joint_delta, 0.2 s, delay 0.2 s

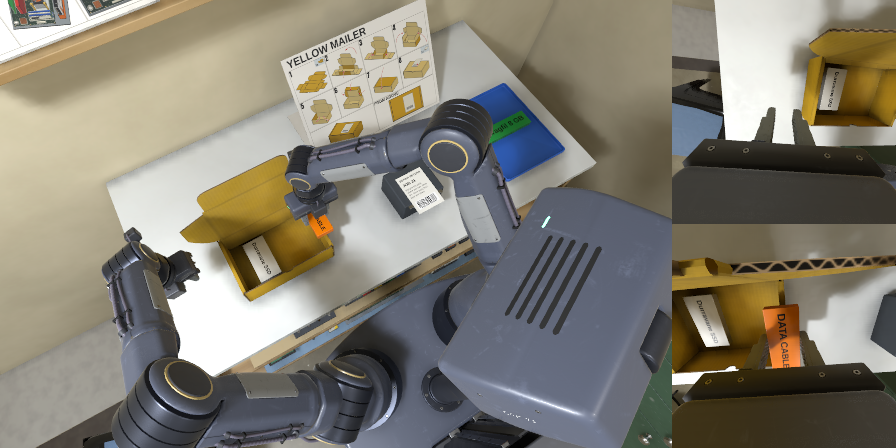R joints -34 48 -2 90 -19 55 46, 451 31 117, 0 -1 -100, -3 -100 1, 42. L joints 35 16 18 101 -17 54 -11, 441 354 172, 13 -14 -98, -3 -99 14, 24. Torso joints 580. Base. Camera 30 188 1078, 36 -18 -92, -52 -86 -3

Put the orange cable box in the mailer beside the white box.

R448621508376514515547490 L499500500500500500501500 B500500500
